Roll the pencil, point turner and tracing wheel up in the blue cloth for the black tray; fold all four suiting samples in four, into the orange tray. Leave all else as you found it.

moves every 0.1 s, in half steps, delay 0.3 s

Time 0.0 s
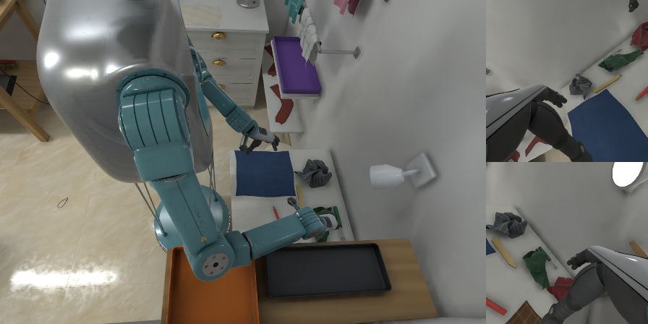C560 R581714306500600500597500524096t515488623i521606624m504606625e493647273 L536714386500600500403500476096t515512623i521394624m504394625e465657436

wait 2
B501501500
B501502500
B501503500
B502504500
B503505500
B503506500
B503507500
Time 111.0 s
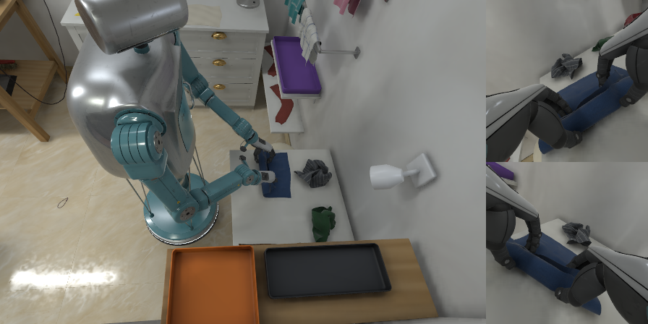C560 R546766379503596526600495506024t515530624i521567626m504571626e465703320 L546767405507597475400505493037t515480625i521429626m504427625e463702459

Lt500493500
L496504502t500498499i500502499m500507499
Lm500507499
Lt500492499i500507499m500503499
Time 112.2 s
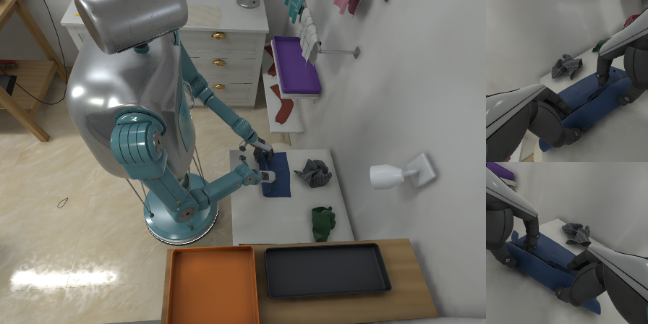C560 R547765379504596527600494506020t515533623i521566626m504570626e465703320 L545765405508596474400506493025t516473624i521436625m504431626e462702460

hold
hold
hold
hold
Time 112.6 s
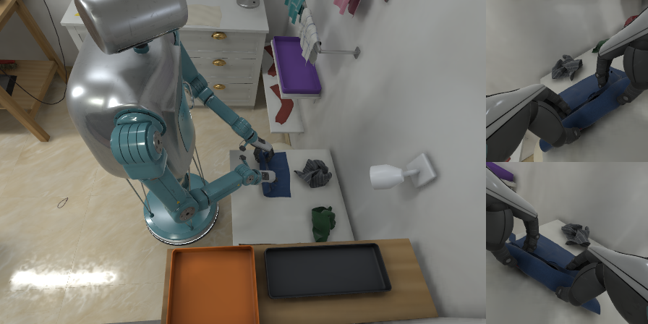C560 R546765379504596527600494506021t515532624i521566625m503571625e465703320 L545765405508596475400506493025t516474624i521436625m504432625e462702460

R496508500498500505500 L496506502500500504500
R495506498499500507500i500496499m501496499 L496502502499500507500
R495504498498500510500 L498496501500500509500
R496500500498500510500 L498492501501500508500
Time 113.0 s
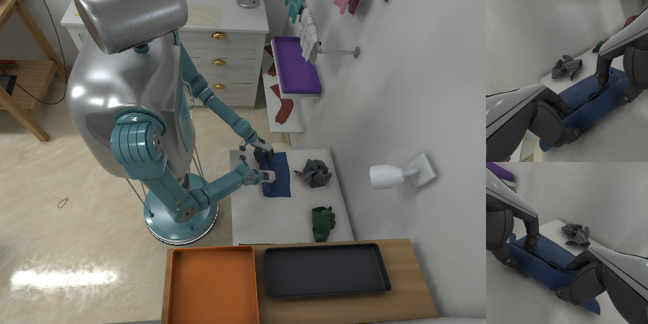C560 R546765379503596527600495506021t515533624i521567625m503571625e465703320 L545765405507596474400505493025t516474624i521436625m504432625e462702460

R496500500499500513500 L498492501501500513500
R496498500499500518500e524492494 L497494499499500518500
R494498501498500521500 L497496499497500519500t500496499
R494498501498500521500 L496496500497500519500t500496500i500502500m500502500
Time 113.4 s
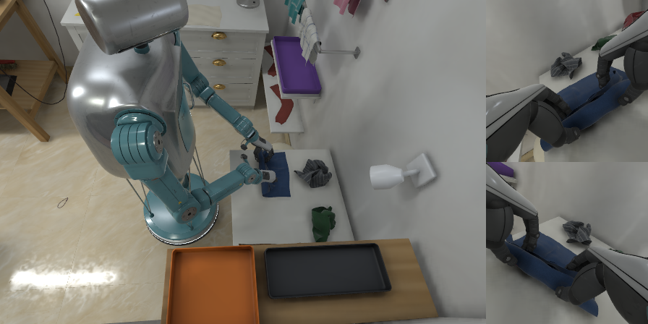C560 R545765378497597526600502506020t515533624i521566625m504570625e467703320 L544764405500597474400498493021t516472623i521438625m504433625e464701461

R494498501500500520500t500503499m500497500 L494496501500500520500t500500501i500500501m500501500
R496494500499500518500t500503499i500498500 L496496500500500520500
R496496500497500519500 L495496498498500521500t499500500i500501500m500501500
R494496501498500521500i500498500m500498500 L493498499498500521500i500502499m500502500
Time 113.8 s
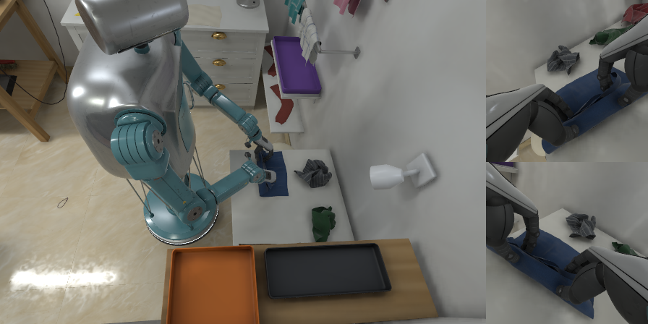C560 R544764378483595525598516506015t515536623i521563624m504567625e472701320 L543763405487595473401484493016t516469623i521440625m504435625e468699461

R494498501501500522500t500502500 L493500499498500521500t500498500
R494498501501500522500i500498500 L493500499498500521500t500500501i500501501
R493500499498500521500t500502500 L493500499498500521500t500498501i500502501m500504500
R493500499498500521500t500502499i500498499m500498499 L494500501500500520500t500497501i500503501
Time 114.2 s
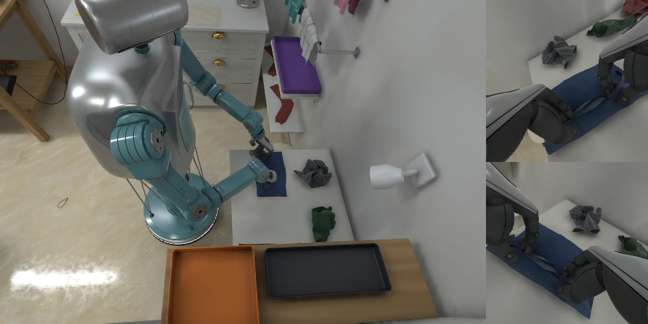C560 R542764378469592524595531506011t516538623i521561625m504565625e476700321 L541763405473592472405470493015t515469623i521441624m504436625e473698459

R493500499498500521500t500503499i500497499 L494500501500500520500t500496500i500506500m500504500
R496500500499498513500t500501500i500498500m500499500 L496500500500500515500t500495500i500506500m500504500
R498500501i500500501 Lt500495500i500507500m500504501
R500500500499500503500 Lt500495500i500507499m500505500
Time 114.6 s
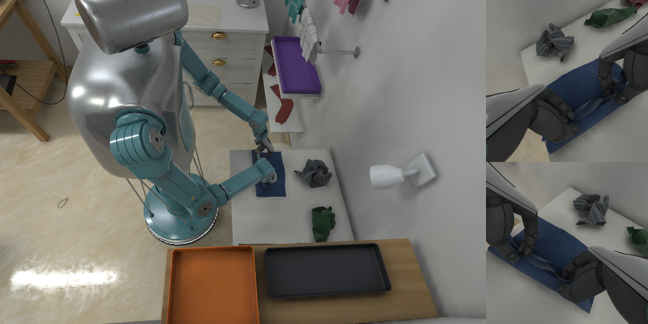C560 R540763378455586523589545505007t516539622i521560624m504564624e481698323 L539762405460587472410456494009t515466625i521444626m504440625e477696457

Ri500499500m500499500 Lt500495500i500506498m500505500
R500500500t500501500 Lt500494500m500506500
Lt500492500m500505500
Rt500502500i500498499m500499500 Lt500491499m500506500
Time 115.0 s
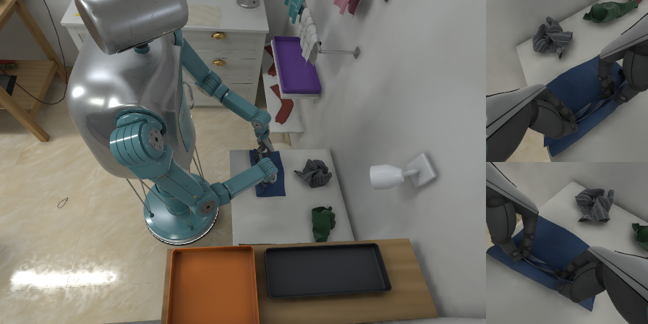C560 R539763378452585523588548506008t515539623i521560625m504563625e482697324 L539762404457586471412453494000t515463625i521449626m504446625e478695456

L500500500t501493498i500501499m500501499
Rm500499500 Lt501489497i499506498m501504499
Rt500502499m500499500 Lt502486496i499509497m501505498
Rt500503499i500498500
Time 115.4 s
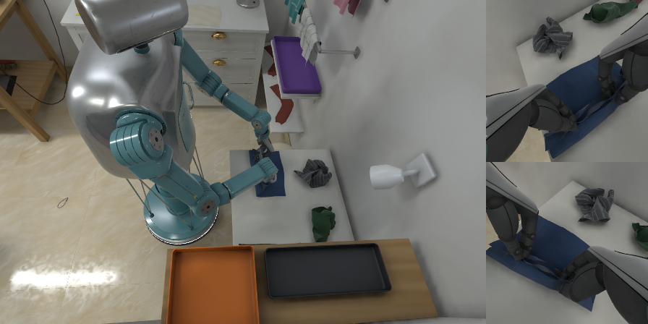C560 R539763378453585523588547506006t515540623i521559624m504563625e482697324 L539762404457586472412454494000t514460626i521449625m504450626e478695456

Rm500499500
Lm500504498
Rm500498499 Lt502488496
Rt501503499i500497499
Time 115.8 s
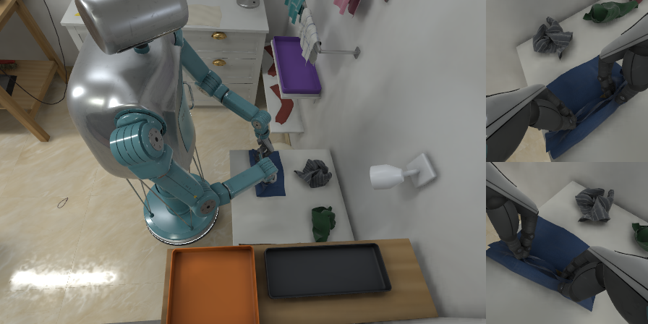C560 R539763378453585523588547506005t515540623i521558625m504562625e482697324 L539762404457586472412454493000t514457625i522451625m504452626e478695456

hold
Rt501504499m500499500
hold
R503498501499500498500t500504499 L503500501499500498500
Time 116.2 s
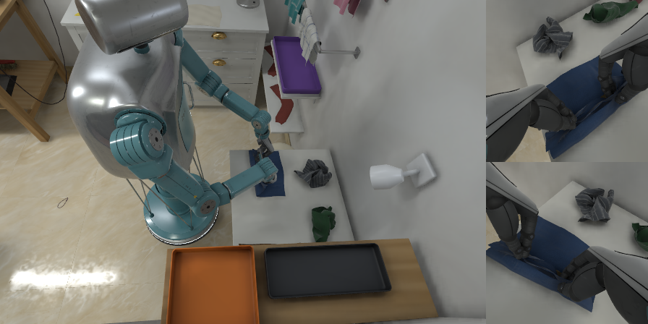C560 R539763378453585523588547506005t516540623i521558625m504561624e482697324 L539762404457586472412454493000t514457625i522451625m504452626e478695456

R509496500500500496500 L507498501500500496500
R514494502500500491500m500499500 L512496501501500493500
R516494502502500490500 L513496501500500491500
R515496500502500490500i499497499m500499500 L513496501500500491500
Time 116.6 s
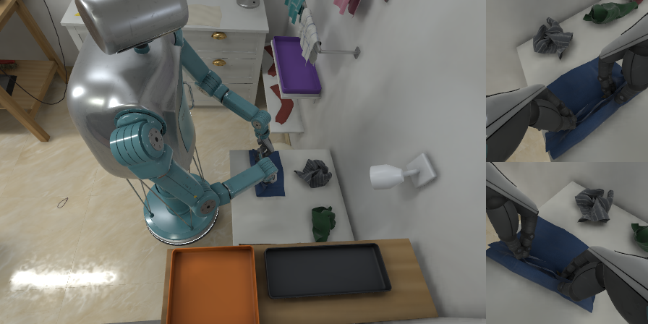C560 R540763378454586522589546506004t516541623i521558625m504561625e482697324 L540762405458586471411455494000t514457625i522451625m504452626e478695457

R515494500500500489500 L513496501500500491500
R515496500500500489500t500503499 L513498501500500489500
R513500501502500490500 L513502501500500489500
R512506501502500490500 L512506501500500491500
